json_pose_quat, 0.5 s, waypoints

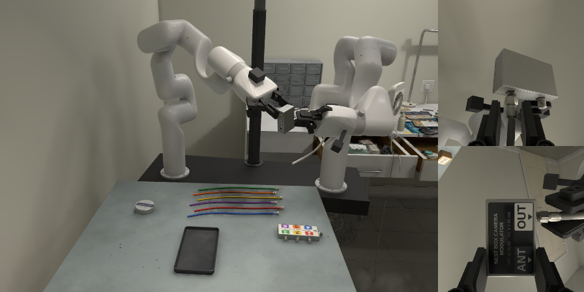R 430 101 371, 52 75 -41, -74 63 21, 44. L 398 175 328, 33 -94 11, 48 27 83, 20. Camera 1442 110 665, -91 -16 -38, -17 98 0
{"right": {"position": [0.430, 0.101, 0.371], "rotation": [0.446, -0.299, 0.786, 0.306], "gripper": 0.044}, "left": {"position": [0.398, 0.175, 0.328], "rotation": [0.742, 0.596, 0.294, -0.087], "gripper": 0.020}}

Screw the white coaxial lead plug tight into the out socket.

{"right": {"rotation": [0.446, -0.299, 0.786, 0.307], "gripper": 0.034}, "left": {"position": [0.400, 0.173, 0.339], "rotation": [0.622, 0.773, 0.113, 0.053], "gripper": 0.000}}
